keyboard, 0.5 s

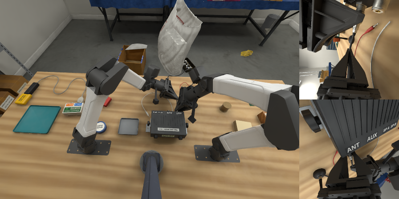R 145 579 332, -48 87 14, -87 -49 5, 17. L 149 580 410, 93 29 -22, -30 96 -2, 4. Camera 634, 0 82 57, 100 0 0

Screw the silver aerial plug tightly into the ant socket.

R> a1 i1 l40 x5 L> x2
